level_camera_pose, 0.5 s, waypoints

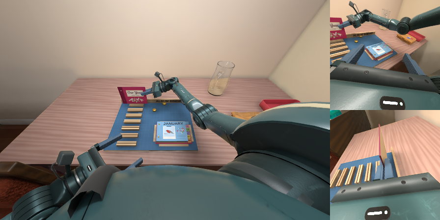R -141 438 565, -94 34 -1, 0 1 100, 2. L -122 349 156, 68 20 70, 72 -1 -70, 110. Base. Head -27 46. Camera 1332, 0 72 69, 100 0 0
R465609391406534499500501600002 L470587289568520570572499430110 B500500500 E500500

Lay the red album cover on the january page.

R478602382407535493502527596000 E501500
